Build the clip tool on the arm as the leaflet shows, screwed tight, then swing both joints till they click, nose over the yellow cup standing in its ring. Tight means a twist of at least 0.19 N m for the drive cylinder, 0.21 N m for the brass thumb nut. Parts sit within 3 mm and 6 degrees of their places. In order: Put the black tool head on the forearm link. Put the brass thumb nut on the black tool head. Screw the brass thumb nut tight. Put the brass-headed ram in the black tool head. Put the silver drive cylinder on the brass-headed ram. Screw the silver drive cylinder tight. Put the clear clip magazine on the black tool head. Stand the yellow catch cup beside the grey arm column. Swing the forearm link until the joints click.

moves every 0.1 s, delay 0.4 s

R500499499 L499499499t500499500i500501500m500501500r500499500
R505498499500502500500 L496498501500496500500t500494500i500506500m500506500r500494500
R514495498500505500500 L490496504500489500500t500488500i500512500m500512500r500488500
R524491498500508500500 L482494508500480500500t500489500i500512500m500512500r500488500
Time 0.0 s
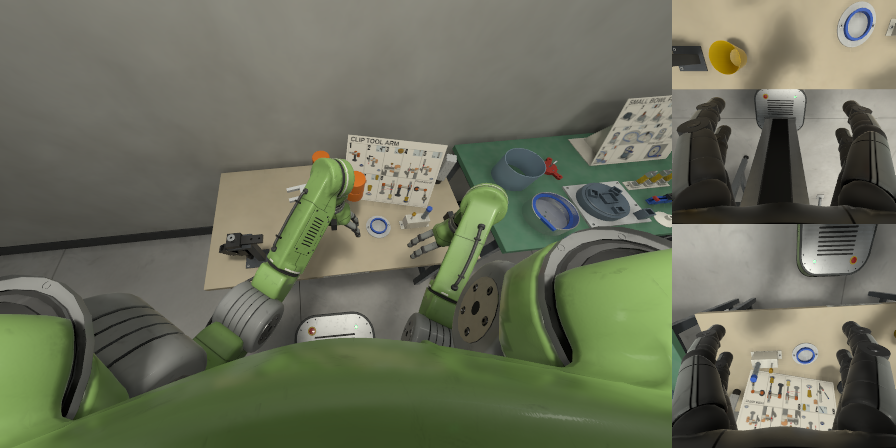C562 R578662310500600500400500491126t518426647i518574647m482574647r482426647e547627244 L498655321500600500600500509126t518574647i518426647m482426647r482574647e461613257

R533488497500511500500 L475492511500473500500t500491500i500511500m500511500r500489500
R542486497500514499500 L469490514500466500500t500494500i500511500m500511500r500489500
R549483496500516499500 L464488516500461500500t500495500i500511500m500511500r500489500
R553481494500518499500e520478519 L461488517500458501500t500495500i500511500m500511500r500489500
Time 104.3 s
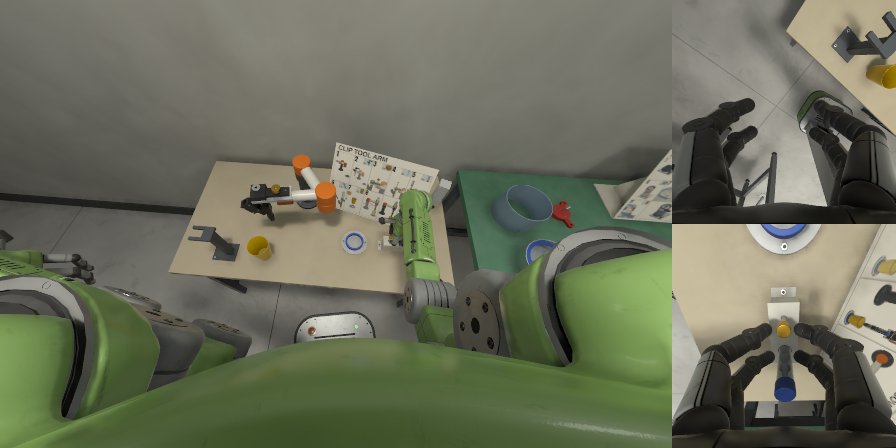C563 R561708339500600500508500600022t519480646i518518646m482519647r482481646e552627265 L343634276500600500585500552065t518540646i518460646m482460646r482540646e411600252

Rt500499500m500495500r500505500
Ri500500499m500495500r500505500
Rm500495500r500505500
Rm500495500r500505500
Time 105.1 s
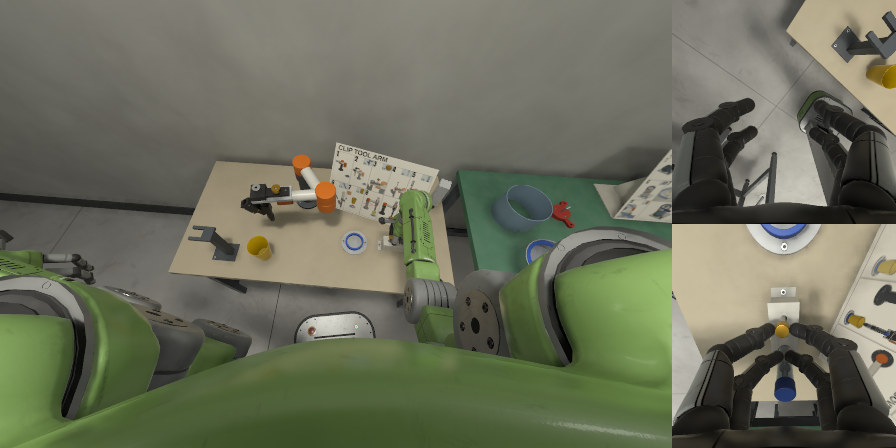C563 R561708339500600500508500600015t519483647i518514647m482507647r482492647e552627265 L343634276500600500585500552065t518540646i518460646m482460646r482540646e411600252

R501491500i500483493
R501483499m500485492
R501476499
R501473499
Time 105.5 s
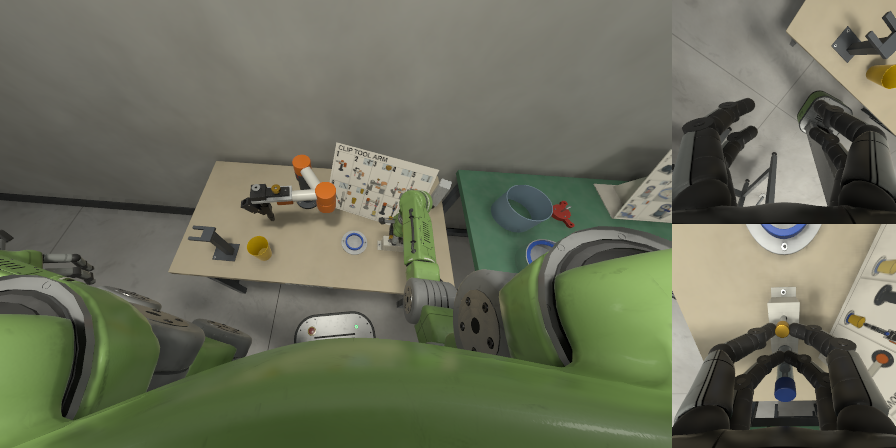C563 R561708339500600500508500600011t519485647i518512646m482505646r482494646e552627265 L343634276500600500585500552065t518540646i518460646m482460646r482540646e411600252

R501472499
R501475499
R501480500
R501487500
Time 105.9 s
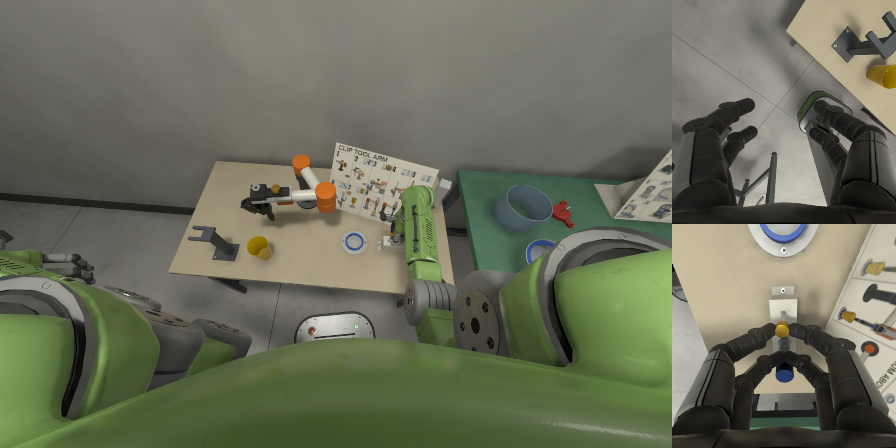C563 R561700339500600500508500600010t519486646i518512646m482505646r482494646e552626263 L343634276500600500585500552065t518540646i518460646m482460646r482540646e411600252

hold
hold
hold
hold
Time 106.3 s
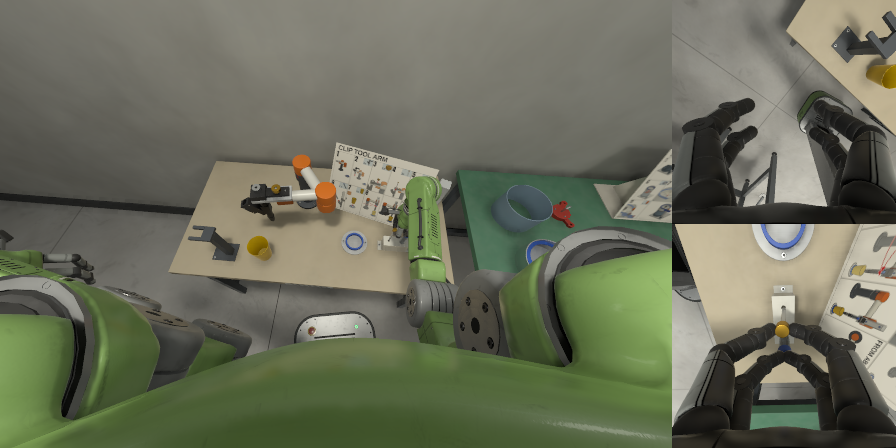C562 R561690339500600500508500600010t519486646i518512646m482505646r482494646e552622263 L343634276500600500585500552065t518540646i518460646m482460646r482540646e411600253

R495493504500497500500
R488486509500494500500
R482479516500491501500
R477474520500490501500
R472467524500488500500
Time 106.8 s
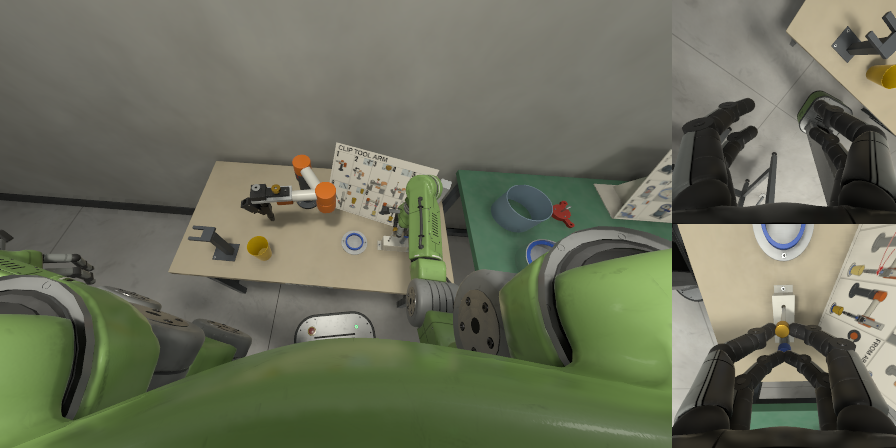C563 R561690339500600500508500600010t519486646i518512646m482505646r482494646e552622263 L343634276500600500585500552065t518540646i518460646m482460646r482540646e411600252

R468463527500486500500
R466462529500485501500
R465463528500485501500
R465463527500484500500
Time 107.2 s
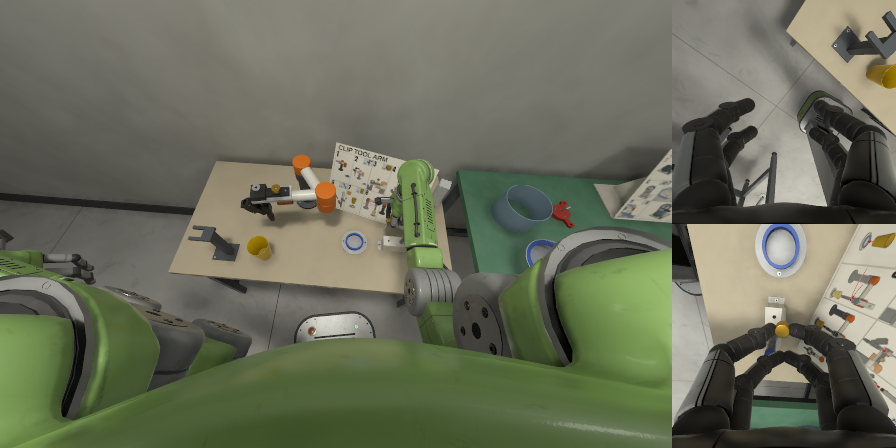C562 R552680347500600500495500600010t519486646i518512646m482505646r482494646e551619268 L343634276500600500585500552065t518540646i518460646m482460646r482540646e411600252

R464463526500484500500
R462464526500484501500
R461465525500485501500
R460465524501484501500
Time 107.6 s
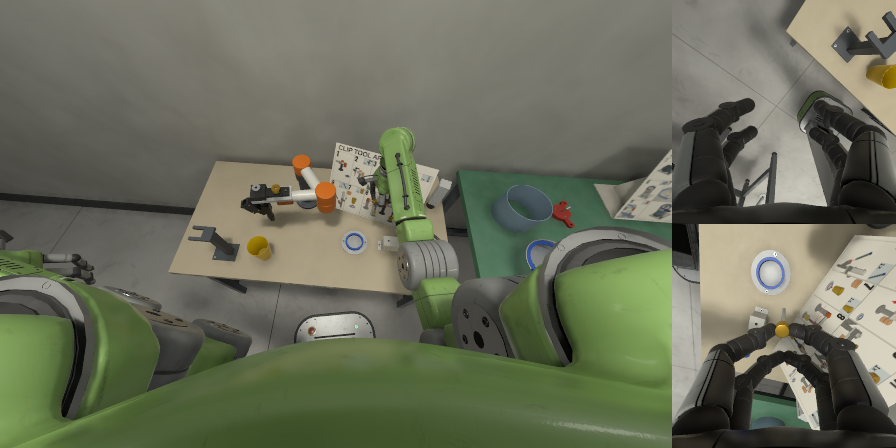C563 R538665358500600500473500596010t519486646i518512646m482505646r482494646e547611281 L343634276500600500585500552065t518540646i518460646m482460646r482540646e411600252

R459466522501484500500
R457466520501484501500
R456466517500483501500
R456465512500482501500
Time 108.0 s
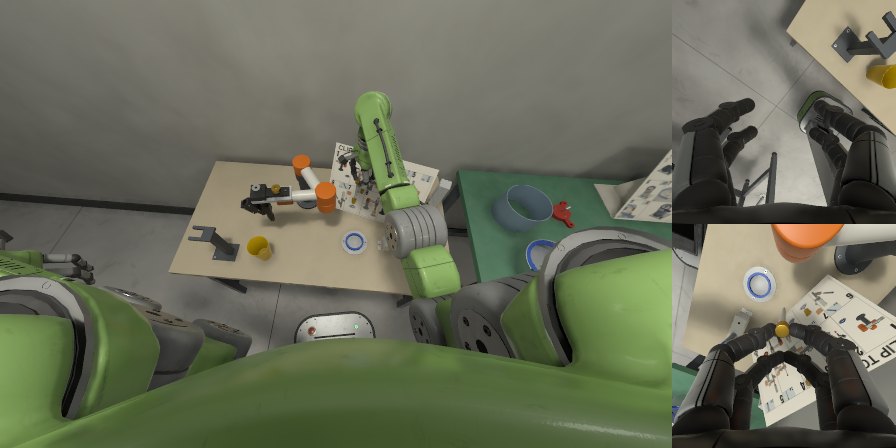C563 R521650370500600499452501588010t519486646i518512646m482505646r482494646e540601294 L343634275500600500585500552065t518540646i518460646m482460646r482540646e411600252

R454465507501481500500
R453466502501481501500
R452468497501481501500
R451470491501480501500
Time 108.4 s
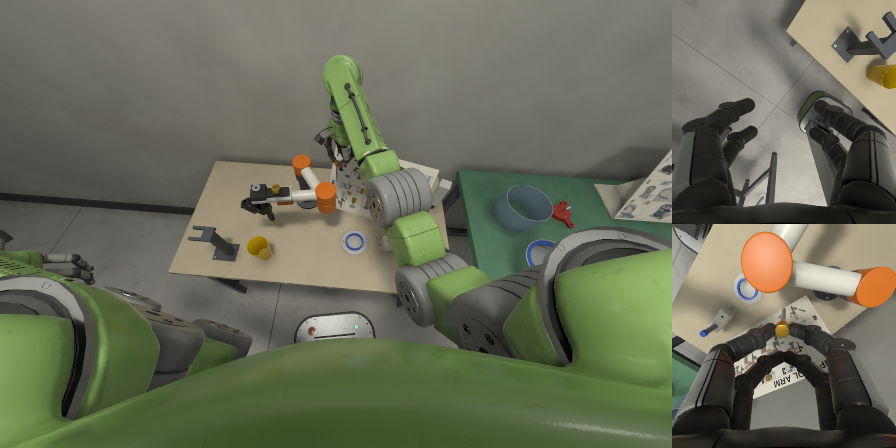C563 R502636378500600499432501573010t519486646i518512646m482505646r482494646e530588305 L343634275500600500585500552065t518540646i518460646m482460646r482540646e411600252

R451473486501480501500
R450478481500479501500
R450483478500479500500
R450488474500480500500
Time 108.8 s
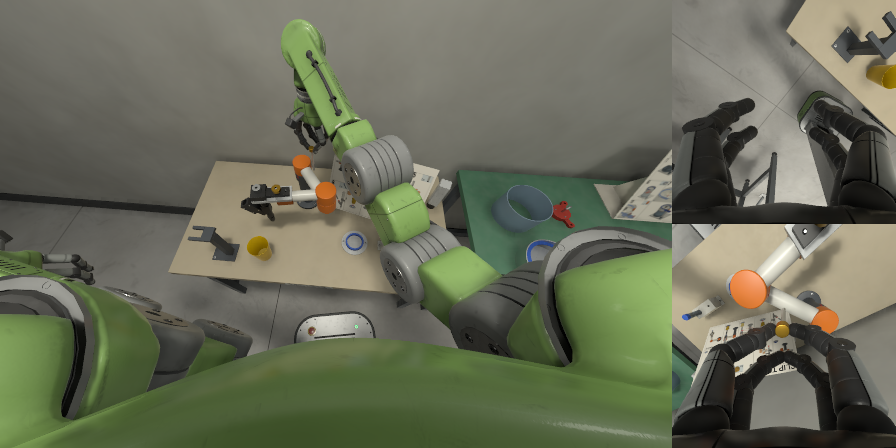C563 R482623378500600499414501551010t519486646i518512646m482505646r482494646e519575311 L343634275500600500585500552065t518540646i518460646m482460646r482540646e412600252

R450491471501480501500
R452495470500480501500
R456498471500481501500
R470504478500487501500
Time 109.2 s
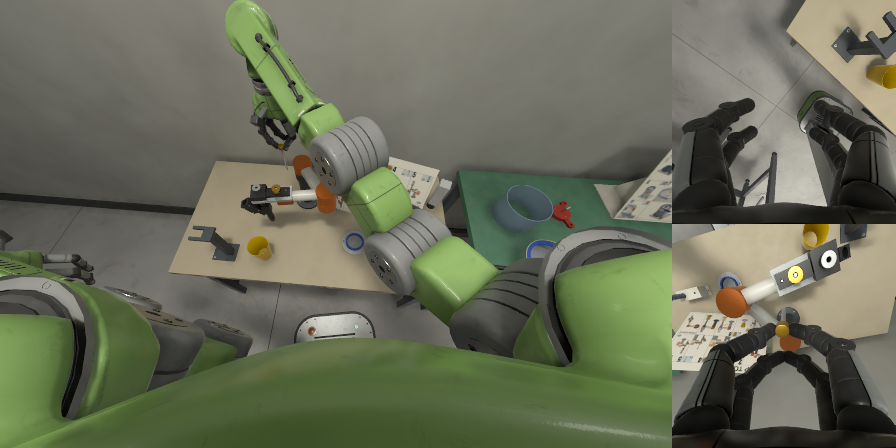C563 R460614371501600500403501523010t519486646i518512646m482505646r482494646e507567310 L343634275500600500585500552065t518540646i518460646m482460646r482540646e412600252

R484509487500493501500
R495510495
R501508498
R503504499
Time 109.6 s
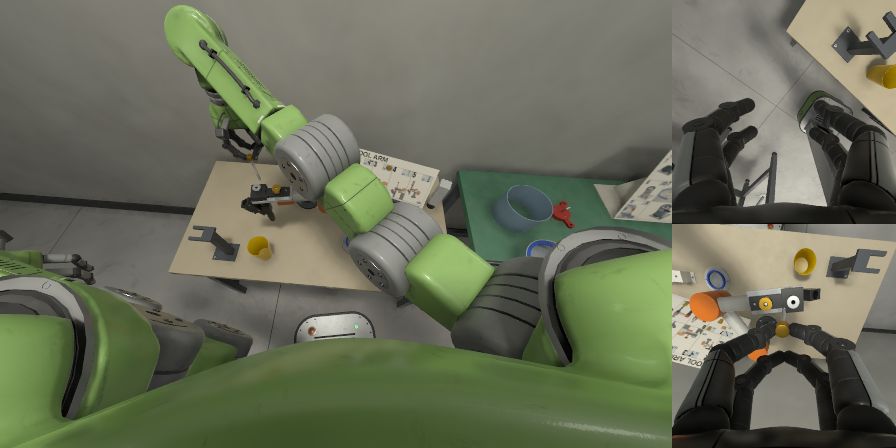C563 R440613359501600500400501495010t519486646i518512646m482505646r482494646e495563305 L343634275500600500585500552065t518540646i518460646m482460646r482540646e412600252

hold
hold
hold
hold
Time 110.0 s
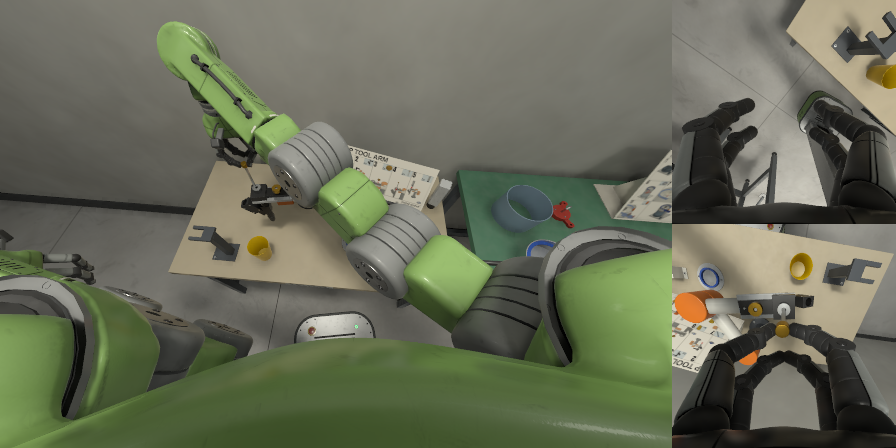C563 R438617357500600499400500492010t519486646i518512646m482505646r482494646e493565304 L343634275500600500585500552065t518540646i518460646m482460646r482540646e412600252

hold
hold
hold
hold
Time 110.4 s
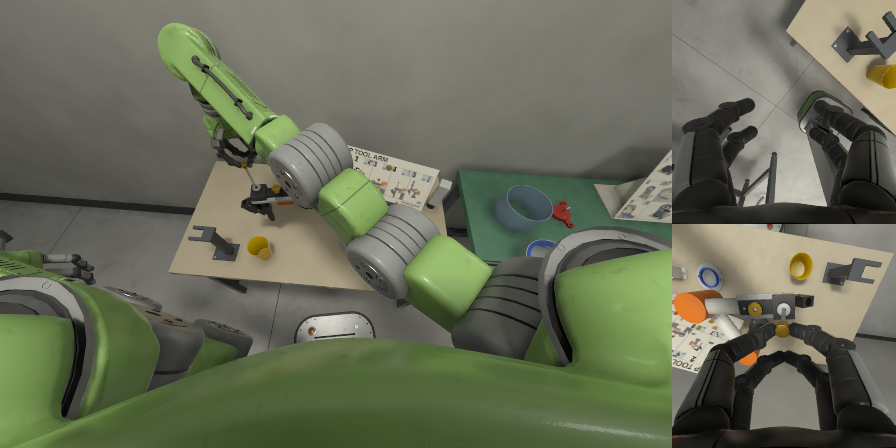C563 R437617357500600500400500492010t519486646i518512646m482505646r482494646e493565304 L343634275500600500585500552065t518540646i518460646m482460646r482540646e412600252

R503499497
hold
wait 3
R501500500501499499500
R500501501
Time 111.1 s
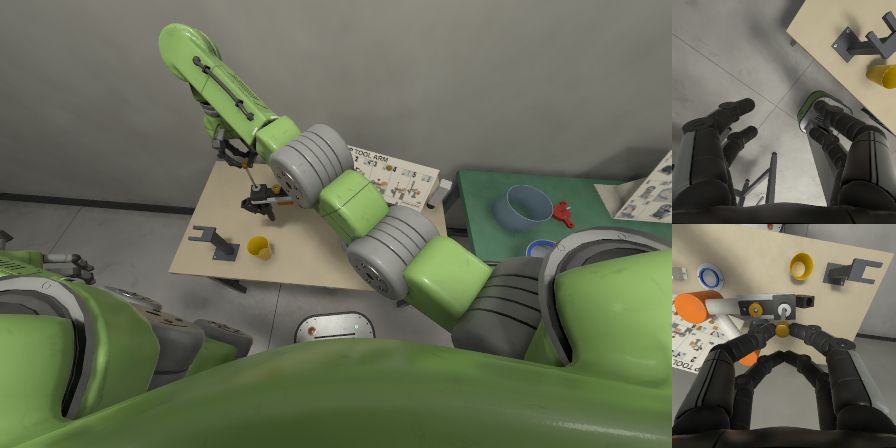C563 R438618357500600500400500492010t519486646i518512646m482505646r482494646e493566304 L343634275500600500585500552065t518540646i518460646m482460646r482540646e412600252

R500502500
R501503499
R502502499
hold
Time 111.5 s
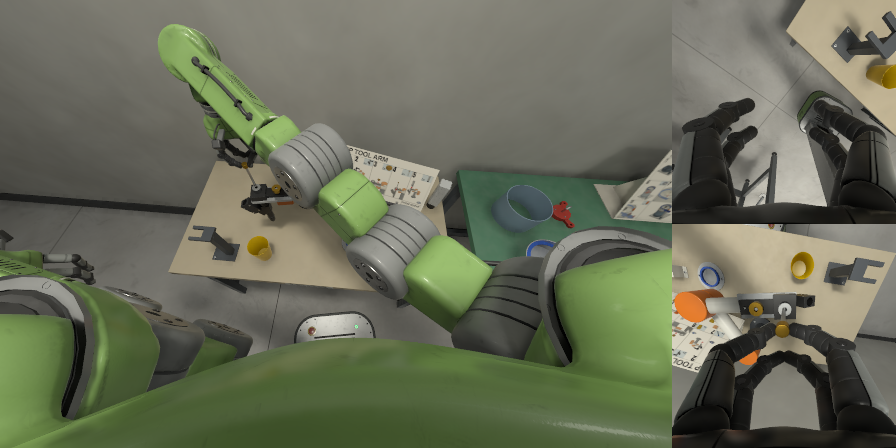C563 R437618358501600500400501491010t519486646i518512646m482505646r482494646e493565304 L343634275500600500585500552065t518540646i518460646m482460646r482540646e412600252

hold
hold
hold
R502500498
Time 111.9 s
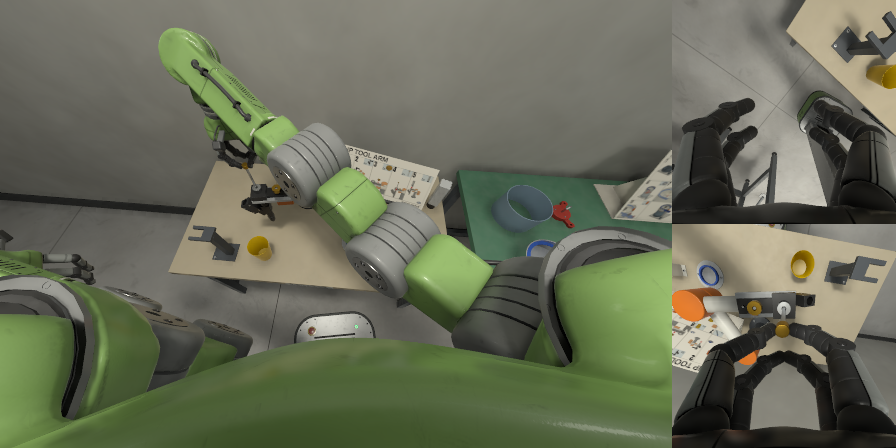C563 R437619358501600500400501491010t519486646i518512646m482505646r482494646e492566304 L343634275500600500585500552065t518540646i518460646m482460646r482540646e412600252

R502501498
R502504497e499506500
R502508497e499509500
R503518498e499514500 Le498500501
R502525499
R502529498
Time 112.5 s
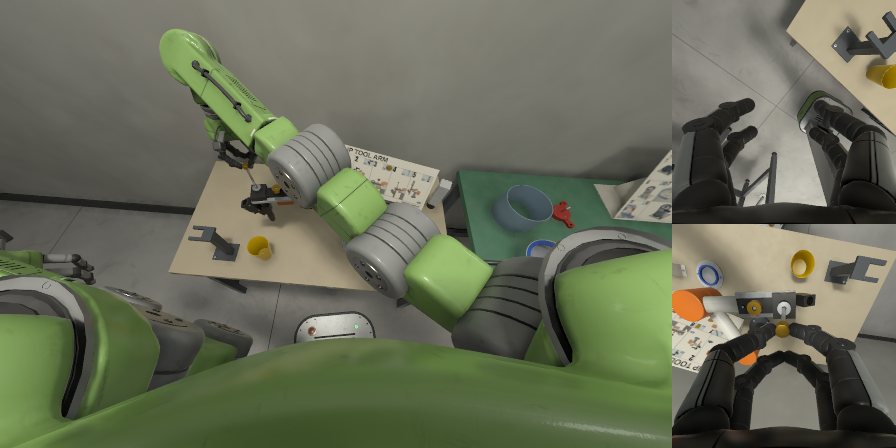C563 R437620358501600500400501491010t519486646i518512646m482505646r482494646e492566304 L343634275500600500585500552065t518540646i518460646m482460646r482540646e412600252

R502529498
R502527498
R502523498
R502517498
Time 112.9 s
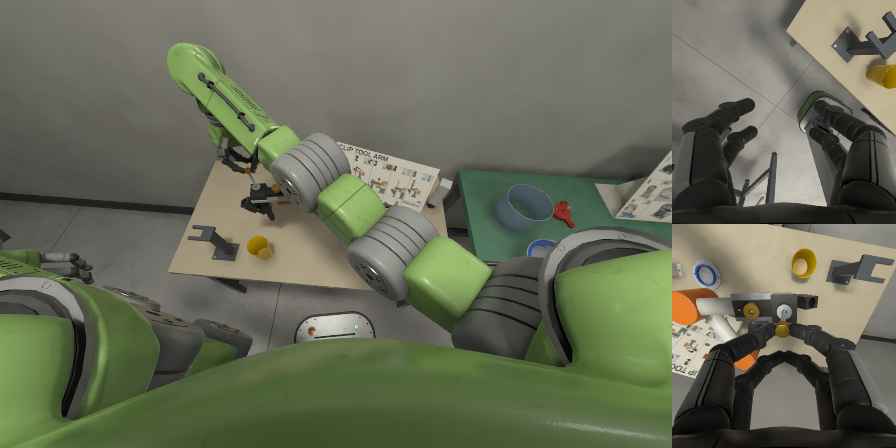C563 R437626358501600500400501491010t519486646i518512646m482505646r482494646e492571304 L343633275500600500585500552065t518540646i518460646m482460646r482540646e412599252

R502512498
R502506498
hold
hold
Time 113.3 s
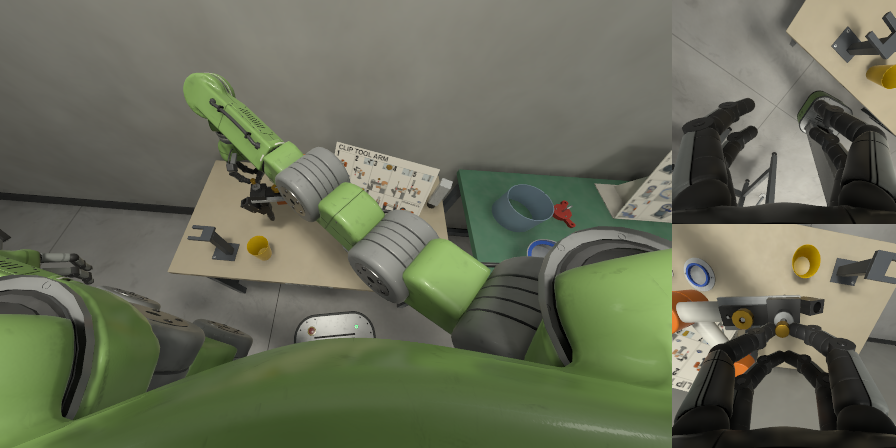C563 R437637358501600500400501491010t519486646i518512646m482505646r482494646e492577304 L343633275500600500585500552065t518540646i518460646m482460646r482540646e412599252

hold
hold
Rt500506498i500491497m500492497r500508497
Rt500501500i500499500m500499500r500501500
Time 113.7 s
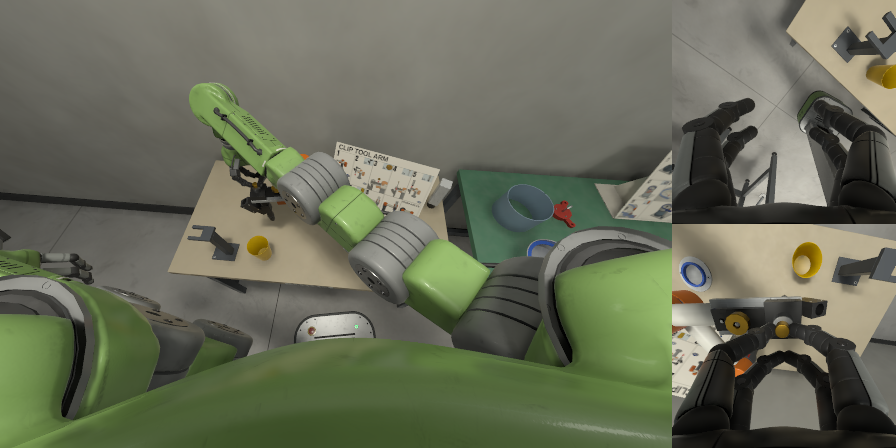C563 R437641358501600500400501491010t519486646i518512646m482505646r482494646e493579304 L343633275500600500585500552065t518540646i518460646m482460646r482540646e412599252

Rt500499500i500501500m500501500r500499500
Rt500498500i500502500m500501500r500498500
Rt500498499i500502499m500502499r500498499
Rt500497500i500503500m500502500r500498500
Rt500492500i500509500m500513500r500487500
Rt500494500i500507500m500514500
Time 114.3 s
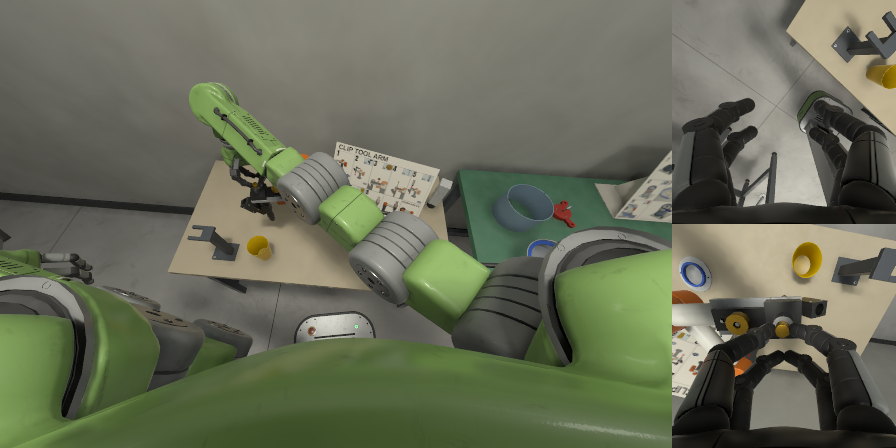C563 R437641358501600500400501491014t519484647i518513647m482507647r482493646e493579304 L343633275500600500585500552065t518540646i518460646m482460646r482540646e412599252

Rt500498500i500505500r500489500
Rm500506500
hold
hold
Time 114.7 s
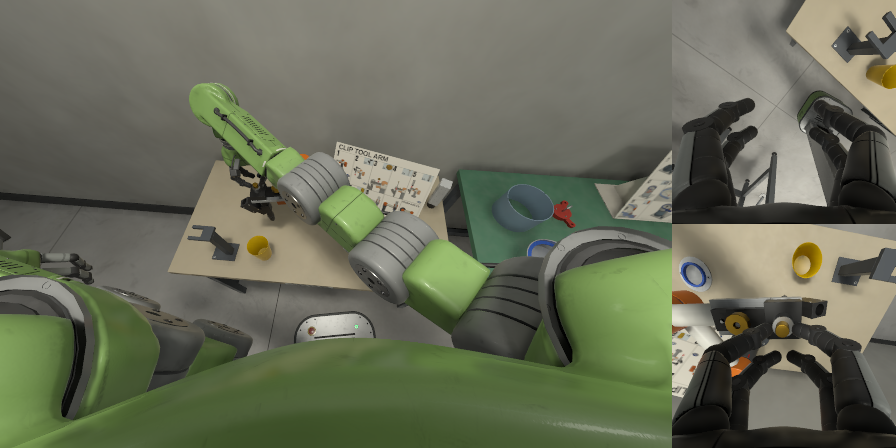C563 R437641358501600500400501491025t519478647i518519646m482513646r482486646e493579304 L343633275500600500585500552065t518540646i518460646m482460646r482540646e412599252

R502493499500501500500t500494500i500506501m500506501r500494501
R502486499t500489500i500512501m500512501r500488501
R506479501t500484500i500516500m500516500r500484500
R514475503501500499500t500487500i500514500m500514500r500486500
R533475508e516503502
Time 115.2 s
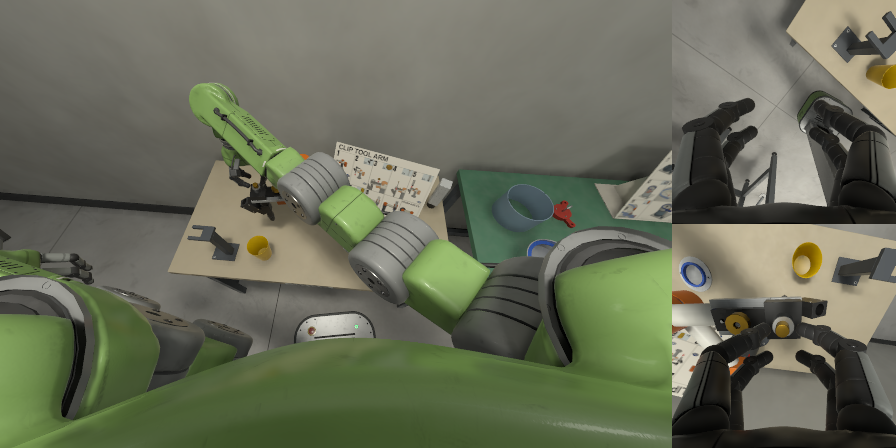C563 R437641358501600500400501491027t519478647i518522646m482522646r482478646e493579304 L343633275500600500585500552065t518540646i518460646m482460646r482540646e412599252

R551479512e527513504
R562487512499501500500
R565493509
R565501505
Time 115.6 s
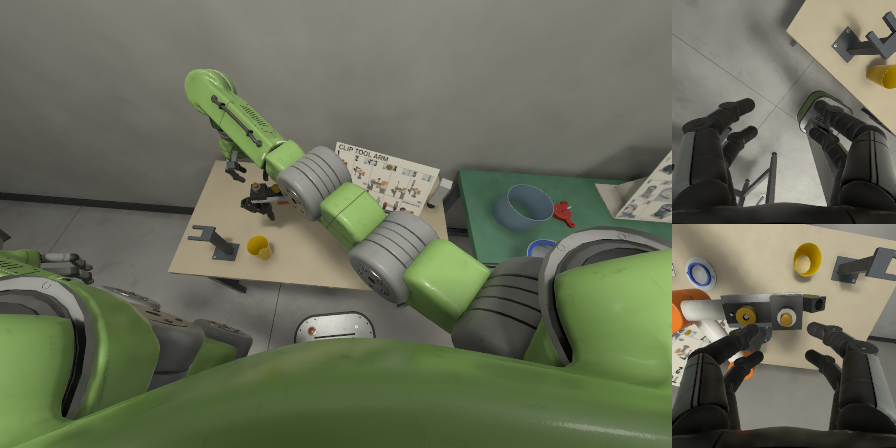C563 R439633359502600501400502492057t519463647i518536647m482536647r482464647e494576304 L343633275500600500585500552065t518540646i518460646m482460646r482540646e412599252

R565507502
R564513499e536514489 Le498502501
R563516496
R561520493
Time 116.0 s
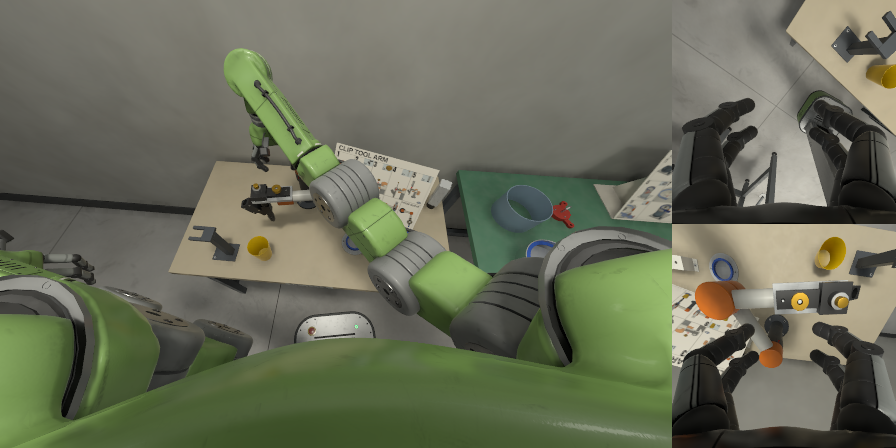C563 R462628364501600501400501493064t519460647i518540647m482540647r482460647e507584304 L343634275500600500585500552065t518540646i518460646m482460646r482540646e412600252

R561523490
R560525487
R559527484
R557528482
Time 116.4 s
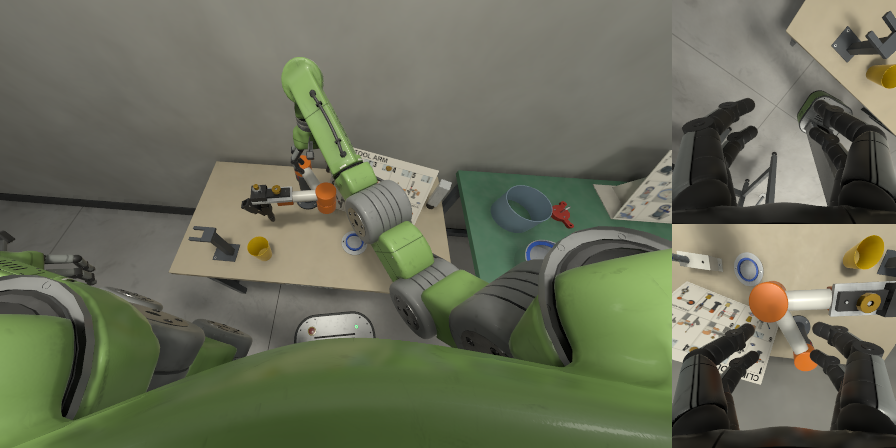C563 R488633365501600501400501493064t519460647i518540647m482540647r482460647e523592299 L343635275500600500585500552065t518540646i518460646m482460646r482540646e412601252

R555529481
R555530480
R555529479
R555528479
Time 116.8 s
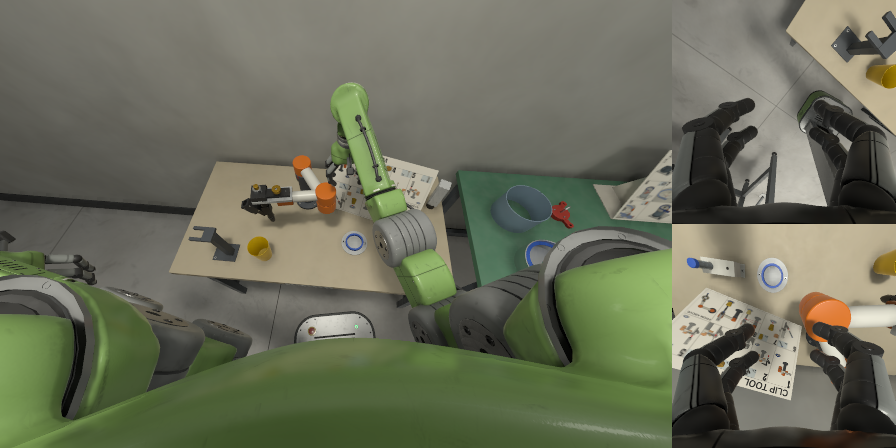C563 R512643361501600501400501493064t519460647i518540647m482540647r482460647e536603290 L343635275500600500585500552065t518540646i518460646m482460646r482540646e411601252

R555528479
R555527479
R554526480
R550524481
